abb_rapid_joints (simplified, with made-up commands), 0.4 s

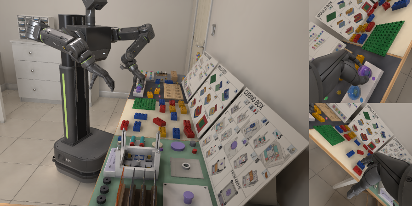R joints -35 108 24 80 131 -51 -43, 519 -485 167, 0 0 -100, 87 49 0, 81, tips 13 -10 103, 18 89 104, 3 90 105, -11 90 102, -24 88 86. L joints 104 5 -120 106 57 -70 115, 478 -52 49, 0 0 -100, -100 -3 0, 19, tips 13 -17 104, 12 -60 105, 6 -38 54, -9 -36 48, -18 -35 44. Torso joints 634. Base. Camera 1171 -1316 515, -39 85 -36, 90 44 8
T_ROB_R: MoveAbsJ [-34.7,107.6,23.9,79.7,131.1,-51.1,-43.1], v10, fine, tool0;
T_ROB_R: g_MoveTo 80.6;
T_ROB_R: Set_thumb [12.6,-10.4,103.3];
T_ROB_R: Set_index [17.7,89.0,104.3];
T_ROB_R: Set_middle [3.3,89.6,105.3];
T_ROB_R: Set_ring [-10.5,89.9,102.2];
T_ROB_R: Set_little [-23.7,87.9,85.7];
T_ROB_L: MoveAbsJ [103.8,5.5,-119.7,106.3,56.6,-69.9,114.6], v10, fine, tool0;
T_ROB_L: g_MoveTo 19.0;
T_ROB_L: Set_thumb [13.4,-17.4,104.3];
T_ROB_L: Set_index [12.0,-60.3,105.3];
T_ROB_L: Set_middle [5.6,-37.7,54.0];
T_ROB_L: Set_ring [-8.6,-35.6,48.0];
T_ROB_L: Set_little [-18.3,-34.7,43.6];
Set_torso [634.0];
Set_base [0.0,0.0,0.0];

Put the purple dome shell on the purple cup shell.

T_ROB_R: Set_thumb [12.5,-10.3,103.3];
T_ROB_L: MoveAbsJ [102.5,5.5,-120.3,105.9,55.2,-69.3,115.4], v30, fine, tool0;
T_ROB_L: g_MoveTo 4.1;
T_ROB_L: Set_thumb [13.8,-25.2,103.4];
T_ROB_L: Set_index [13.0,-52.3,104.2];
T_ROB_L: Set_middle [5.6,-37.7,53.9];
T_ROB_L: Set_ring [-8.9,-35.0,48.5];
T_ROB_L: Set_little [-17.9,-34.7,43.6];
Set_base [-0.1,0.0,0.0];
